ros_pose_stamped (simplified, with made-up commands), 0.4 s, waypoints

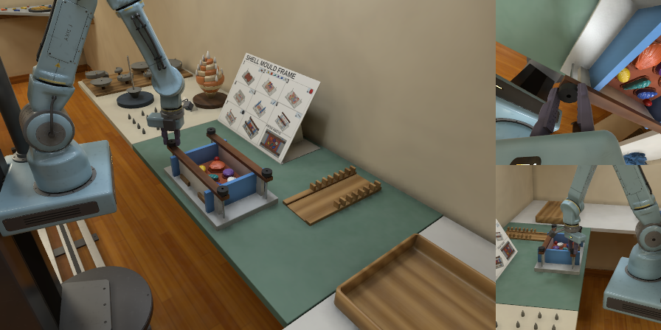R 390 20 118, 0 1 -100, 86 -50 -1, 27. Base. Camera 265 -962 657, 29 78 -55, 94 -35 0
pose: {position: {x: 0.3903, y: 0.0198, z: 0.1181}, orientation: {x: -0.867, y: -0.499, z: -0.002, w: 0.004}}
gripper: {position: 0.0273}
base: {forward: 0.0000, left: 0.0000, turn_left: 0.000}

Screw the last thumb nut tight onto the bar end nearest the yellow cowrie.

pose: {position: {x: 0.3851, y: 0.0157, z: 0.1171}, orientation: {x: -0.955, y: -0.295, z: 0.003, w: 0.005}}
gripper: {position: 0.0000}
base: {forward: 0.0000, left: 0.0001, turn_left: 0.000}
